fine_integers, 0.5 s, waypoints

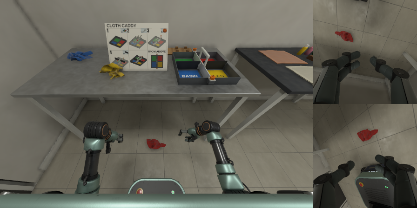R 450 -197 501, 16 44 -88, -29 -83 -47, 44, tips 0 -31 145, 12 30 147, -12 30 147. L 384 247 601, 21 0 -98, -17 98 -4, 20, tips 0 19 146, 12 -18 146, -12 -18 146. Base. Head 0 49. Camera 130 0 1227, 66 0 -75, 0 -100 0
45034,-19663,50122,-26179,4494,-1157,4372,0,-3096,14539,1152,2978,14697,-1151,2994,14701,38362,24666,60130,-2547,29230,-306,2002,0,1943,14551,1152,-1758,14635,-1151,-1779,14639,0,0,0,2,8488

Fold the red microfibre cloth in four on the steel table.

44975,-19702,37020,-26176,4481,-1165,4377,0,-3103,14536,1152,2982,14691,-1152,3000,14695,38377,24699,46919,-2546,29231,-300,2002,0,1945,14546,1151,-1767,14630,-1152,-1787,14634,3,-2,-1,-4,8491
